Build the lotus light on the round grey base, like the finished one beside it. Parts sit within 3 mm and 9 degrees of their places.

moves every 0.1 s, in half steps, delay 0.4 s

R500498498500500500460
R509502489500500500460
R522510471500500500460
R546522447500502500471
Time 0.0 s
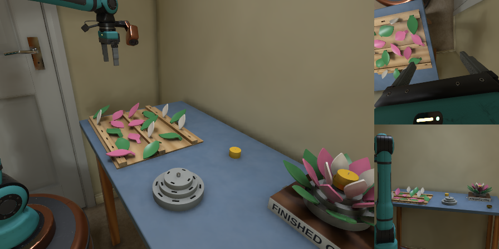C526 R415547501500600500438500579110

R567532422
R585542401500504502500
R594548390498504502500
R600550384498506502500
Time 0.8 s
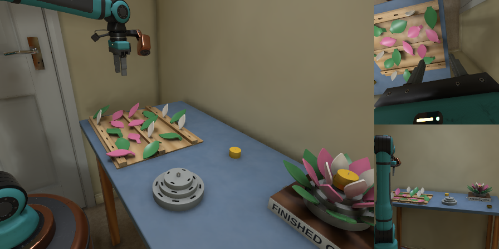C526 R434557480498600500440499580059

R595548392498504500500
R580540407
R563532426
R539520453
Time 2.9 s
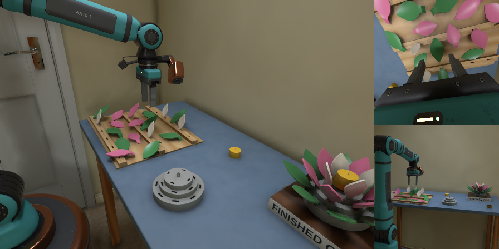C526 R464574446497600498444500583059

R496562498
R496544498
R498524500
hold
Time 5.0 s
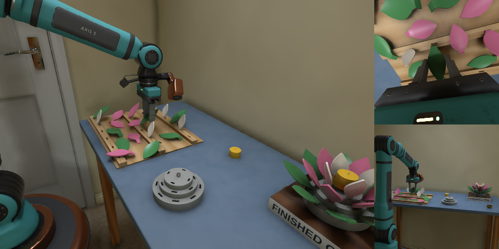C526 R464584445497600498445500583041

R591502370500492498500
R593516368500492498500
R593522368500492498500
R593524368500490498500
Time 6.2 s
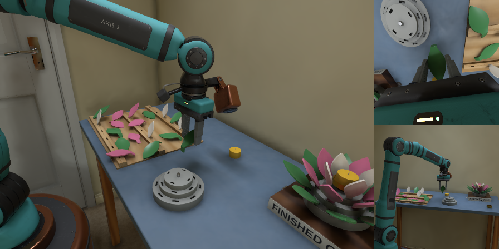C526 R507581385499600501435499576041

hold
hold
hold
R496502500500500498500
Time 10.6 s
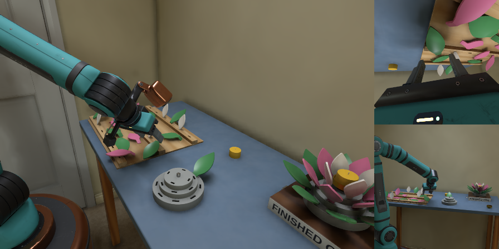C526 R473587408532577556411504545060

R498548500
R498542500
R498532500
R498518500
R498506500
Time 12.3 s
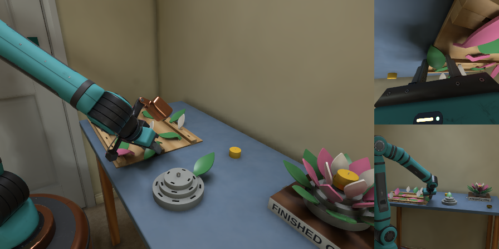C526 R473598407532577556411504545043

R500442470499510514500
R502436442494524530500
R503450420489542549500
R502466410482554563500
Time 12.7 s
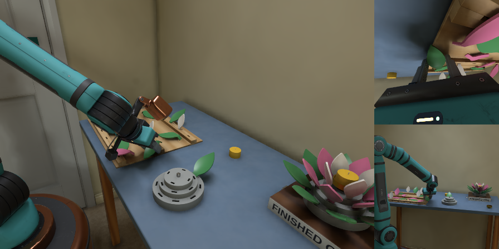C526 R473596407531577556411504545042

R500484410474564566500
R498490412468568566500
R498494414462572562500
R498496414458574557500
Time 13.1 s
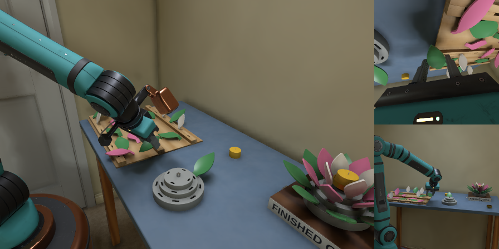C526 R473587396521586547423486562043

R500496412457572549500
R498494412457568541500
R499494420464556532500
R500494434470542522500
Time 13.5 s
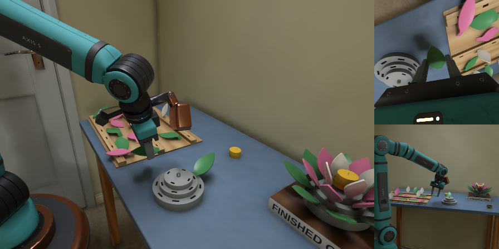C526 R473586381501597523464479591043

R501496458481524513500
R499496480
hold
hold
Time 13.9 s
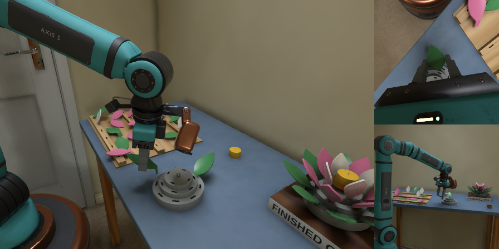C526 R473585366484599504501496600043

hold
hold
R498502500502500502500
R500506500506500504500
R502510500506500504500
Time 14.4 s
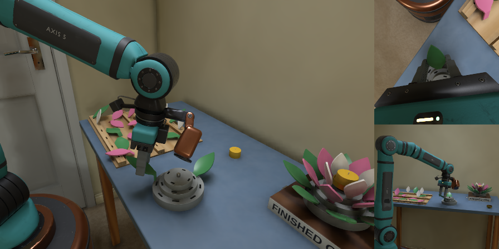C526 R474585364482598501506500600043

R502512502506500504500
R498512502
R498512502
R498514500
R500514500
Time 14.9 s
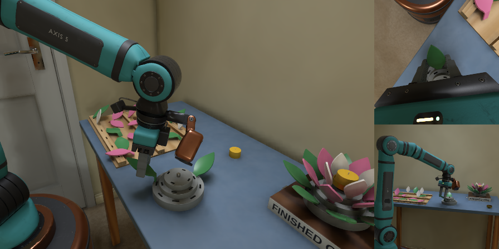C526 R474587364480598503506498600043

R500516500
R500516500
R500512500
hold
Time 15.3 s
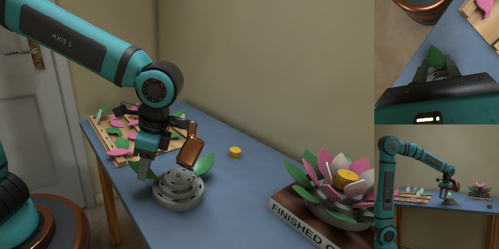C526 R474589364479598505506497600043

hold
R500500500500500498515
hold
hold
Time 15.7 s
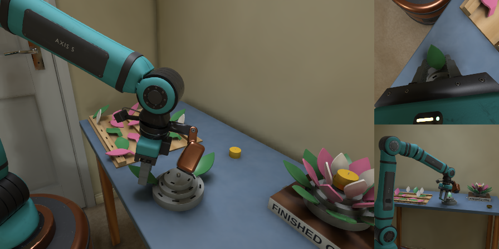C526 R474592364479598505506497600043

hold
hold
hold
R498478500
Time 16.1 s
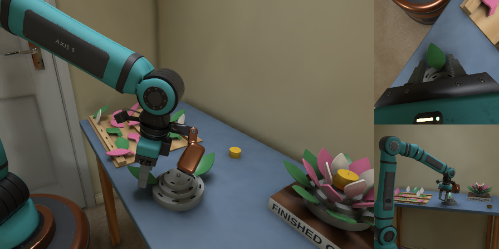C526 R475592364479598505506496600058

R500460502500498502500
R501448512500496500500
R502454524502490500500
R501468538504482498500
R503480544506470496500
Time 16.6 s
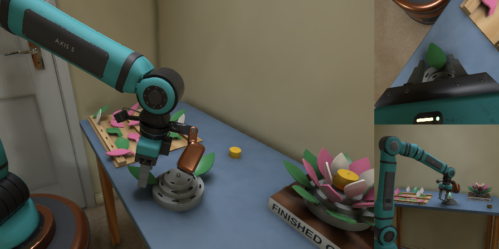C526 R475590364479598505506496600058

R505490550508460495500
R504496554510452495500
R504502560513438493500
R506504567513426491500
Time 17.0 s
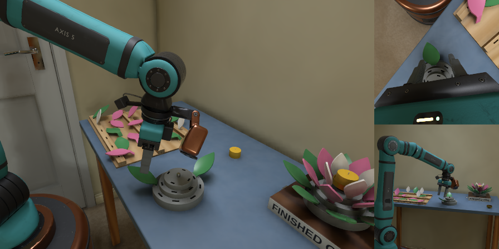C526 R476584369479598504496495600058

R507504573515414489500
R509504575515406489500
R507506575515400489500
R507506573515400489500
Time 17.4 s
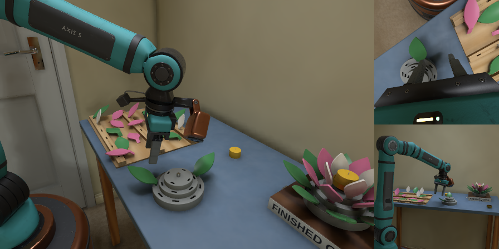C526 R477584380482598504461489591058

R507504571513400489500
R507504569513400489500
R507504569511398491500
R505506569509398491500
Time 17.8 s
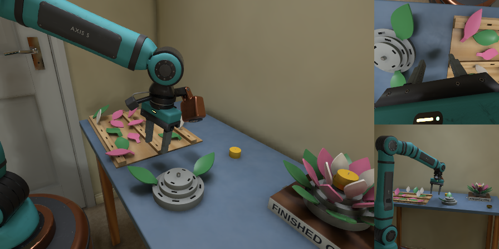C526 R479585393486599502416487553058

R507506571507398490500
R507506573507398490500
R509504575507398490500
R509506579505400492500
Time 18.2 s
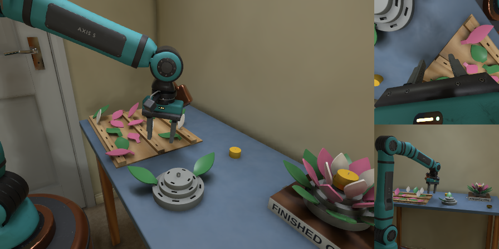C526 R481586405491600502401491494058

R508506583503404492500
R508506585501410492500
R507506577500426494500
R506504565500446496500
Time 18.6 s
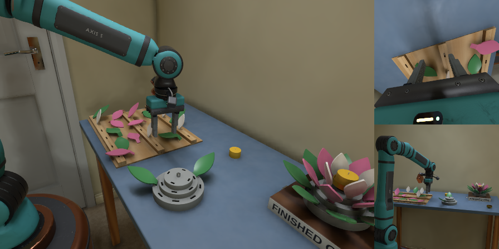C526 R482588418496600501422498437058

R503502540502470498500
R501498518502486498500
hold
hold
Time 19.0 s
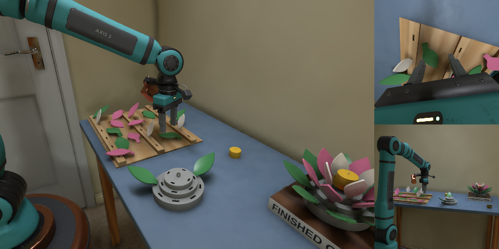C526 R484589431500600500460500408058

R498498500
R498502500
R496514502500502500500
R494530504498502500500
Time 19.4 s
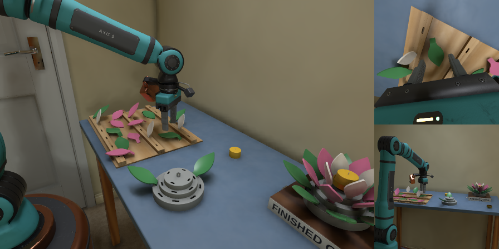C526 R484589434500600501466501406058

R494542506498502502500
R496548506
R498542504
R496532500
R496516500
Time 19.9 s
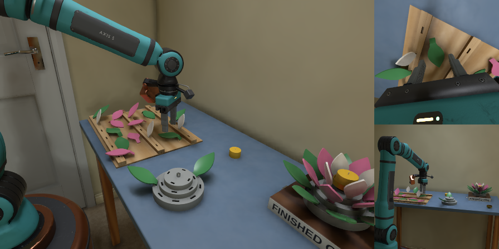C526 R484593434500600500465500406058

R498506500
hold
hold
R498498500500500500481
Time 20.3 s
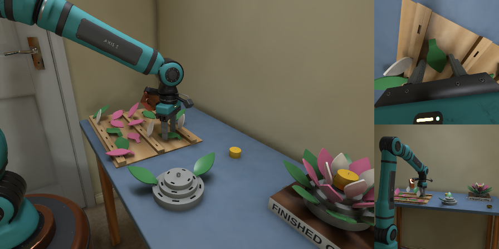C526 R483600435499600500465499407058

hold
hold
hold
hold
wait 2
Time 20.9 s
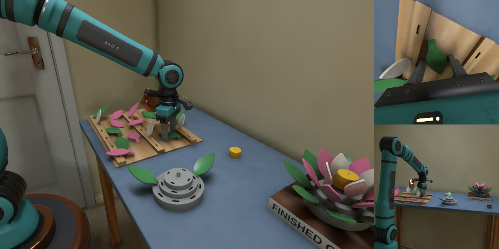C526 R484601435499600500465499407058

hold
hold
R500478496
R503460486502504498500
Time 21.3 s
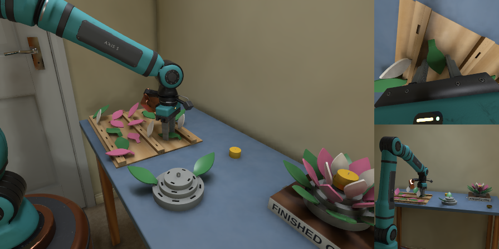C526 R483601435499600500465499407042

R509448458510522499500
R517450427522542499500
R524460405534562504500
R527472400544574509500
R527480404549580515500
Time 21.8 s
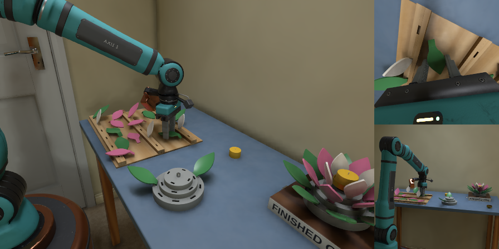C526 R484597433500600500463500407041

R524482407551582519500
R526480410550580525500
R526478410550578531500
R526478406548572535500
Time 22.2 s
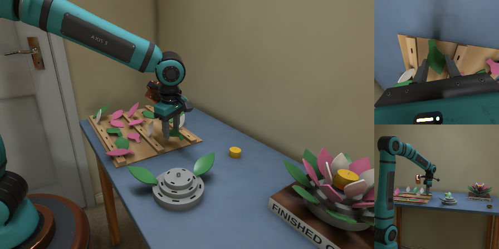C526 R488591418500598521432516429041

R527480404544564537500
R522482413534548532500
R517486431522532524500
R509490460511516513500
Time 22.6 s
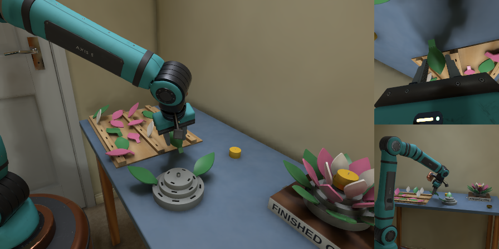C526 R493587402502587550405517475041

hold
hold
hold
hold
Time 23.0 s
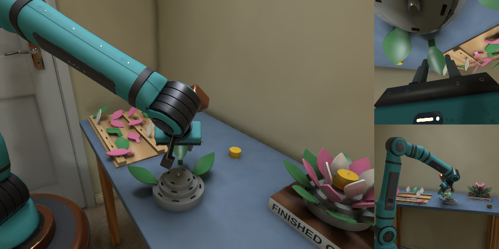C526 R497585387504575565400501505041

hold
R498502500
R498506498
R498510498502500498500
R498512498
R498514500
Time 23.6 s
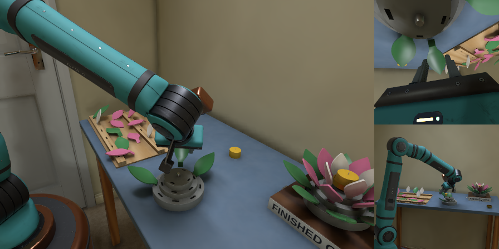C526 R497585386504575566400500506041

R498514500500500500500
R498514500
R498514498
R498516498
